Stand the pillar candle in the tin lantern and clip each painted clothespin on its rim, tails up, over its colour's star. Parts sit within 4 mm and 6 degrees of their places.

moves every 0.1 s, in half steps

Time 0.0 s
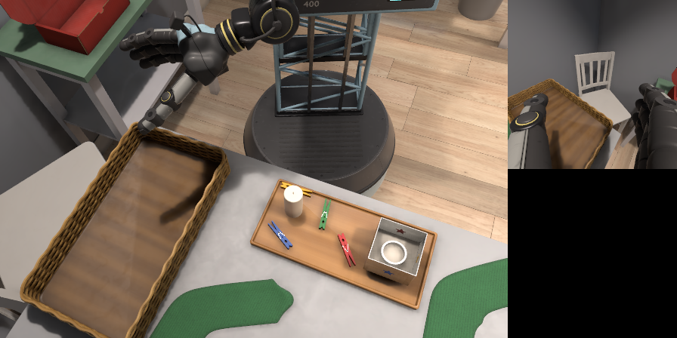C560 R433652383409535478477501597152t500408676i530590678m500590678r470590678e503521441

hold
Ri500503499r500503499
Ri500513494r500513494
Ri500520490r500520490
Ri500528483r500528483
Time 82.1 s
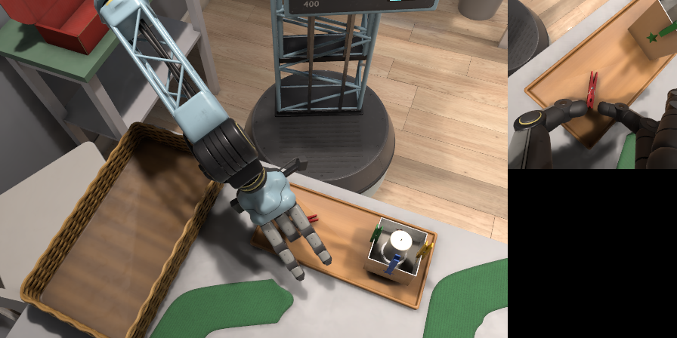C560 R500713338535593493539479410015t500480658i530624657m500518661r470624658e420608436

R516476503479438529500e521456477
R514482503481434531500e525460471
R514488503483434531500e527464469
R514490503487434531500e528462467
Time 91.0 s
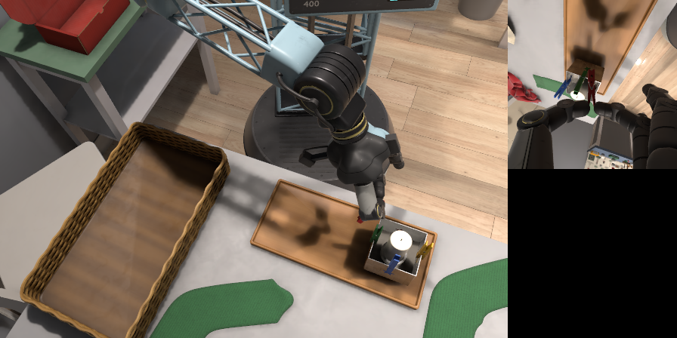C560 R541684333536589471523521595005t500484658i530595676m500512660r470596676e427602425

R528488491504508458500
R527488489504506460500e469606518
R527492489504506460500
R528496491506506462500
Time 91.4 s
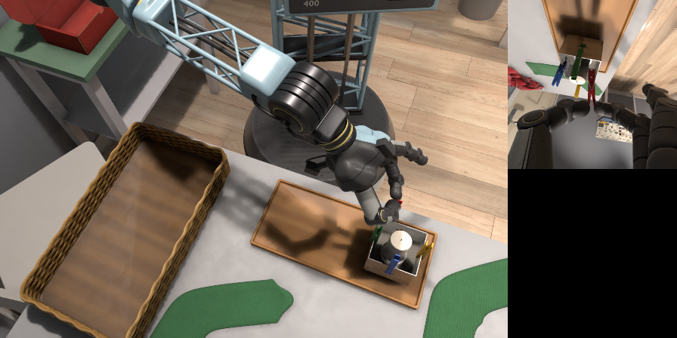C560 R549681331562573471534508594005t500484658i530595676m500512660r470596676e421622429

R526498493506504466500
R520504493505502472500
R514508495503502478500
R510512498503500488500t500503499m500495498
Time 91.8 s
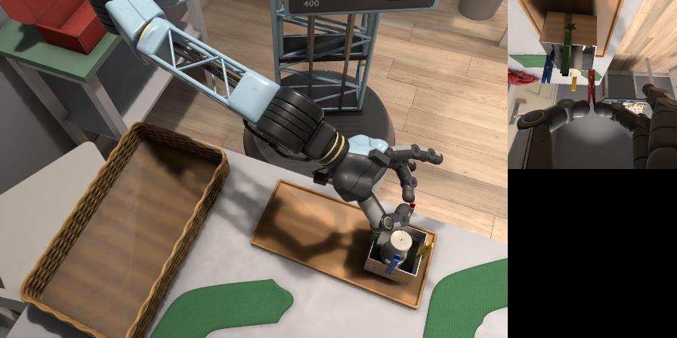C560 R554682329576559472537497593005t500484658i530595676m500512660r470596676e419640430

R506510500502500494500t500502499i500505498m500497498r500504498
Ri500509496r500508496
Ri500510495r500510495
Ri500508495r500508495
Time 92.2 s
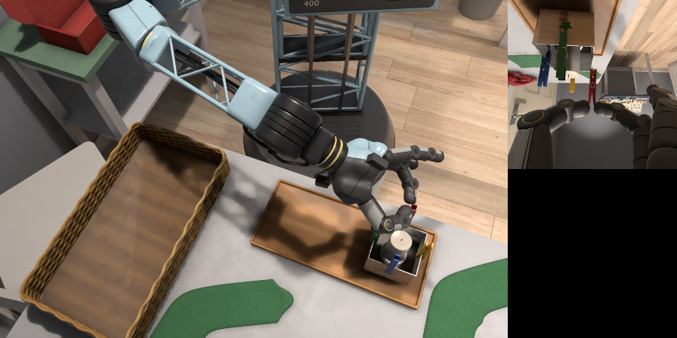C560 R554683329577557473537495593005t500484658i530601674m500512660r470601674e419643430

Ri500506496r500506496
R500502500498500500500t500503498m500495497
R500508500496500500500t500506497i500499501m500491495r500499500
R500512500496500500500t500507496i500494504m500490494r500494504
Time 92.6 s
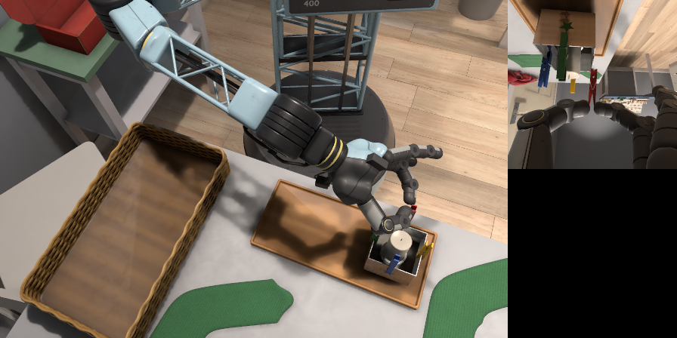C560 R554684329577557472537496593005t500484658i530608669m500512660r470608669e419644431

R500514500496500500500i500492505m500489494r500492505e498520506
R500512500496500500500i500493504r500492504e498520506
Rt500507496i500495503m500490495e498510504
Ri500496502m500491496r500496502
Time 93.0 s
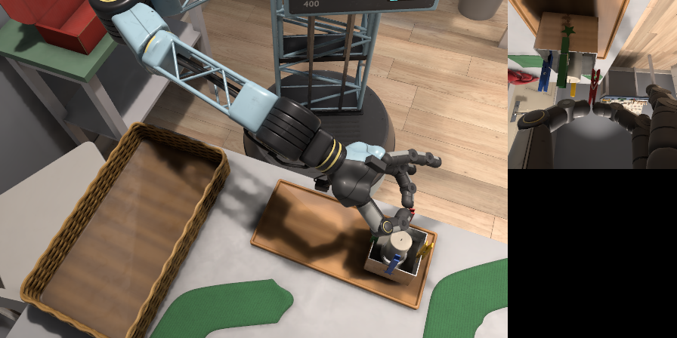C560 R554686329577556470537499593003t500484658i530600674m500510659r470599674e419647432

Rt500508496r500497502
hold
hold
R500500500496500500500i500498500
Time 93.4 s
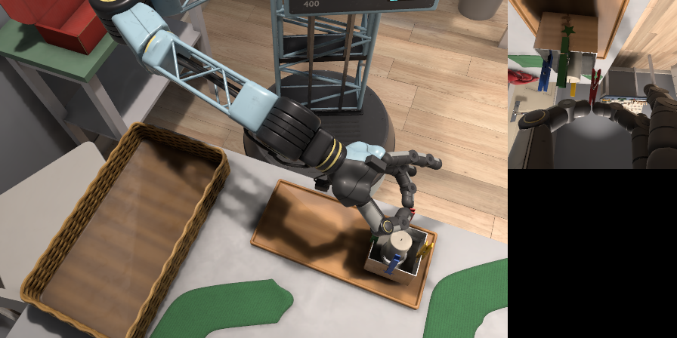C560 R554686329577556470537499593002t500485658i530597676m500510659r470596676e419647432

R500502500494500502500
R500502500494500502500
R500502500496500502500
R500502500496500502500
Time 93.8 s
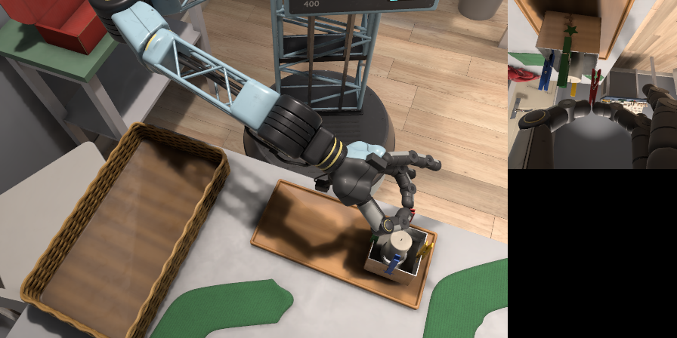C560 R554686329577556468537503593002t500485658i530595676m500510659r470595676e419646432

R500502498496500502500
R500506498
R500508500
R500510500
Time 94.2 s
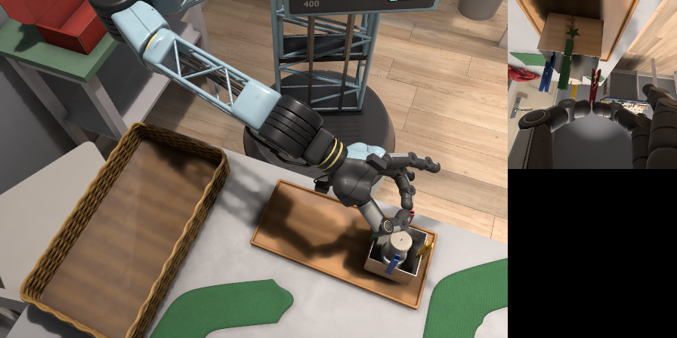C560 R554687329576556467536505593002t500485658i530595676m500510659r470595676e419646432

R500510500
R500512500
R500512500
R500510500
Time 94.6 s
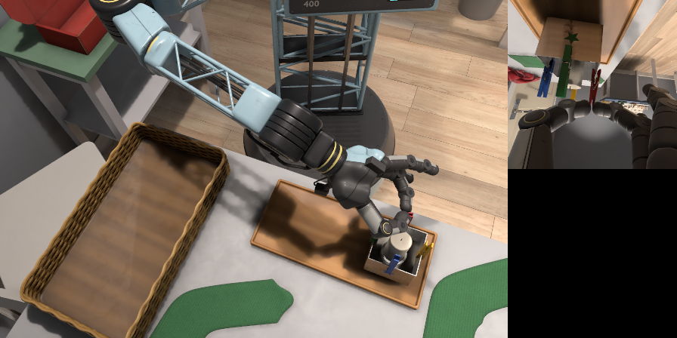C560 R554690329576556467536505593002t500485658i530595676m500510659r470595676e419647432

R500508500
R500506500
R500504500
hold
